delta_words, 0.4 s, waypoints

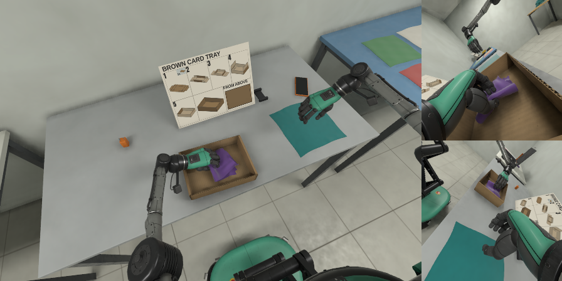R 388 659 489, -3 100 -1, -96 -4 -27, 44, tips 15 17 124, 21 76 125, 4 76 125, -13 76 122, -27 79 109. L -19 766 331, 45 88 14, -84 47 -26, 17, tips 15 -30 125, 21 -63 125, 4 -63 126, -13 -63 122, -28 -65 109. Base. Camera 1601, -3 86 51, 100 4 0

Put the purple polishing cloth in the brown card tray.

R right 0 close 1t500500500i500499500m500500500r500500500l500501500 L left 8 up 10 near 2 tipnear 2 ccw 1 tipleft 5 open 9t500504500i500495500m500495500r500495500l500495500
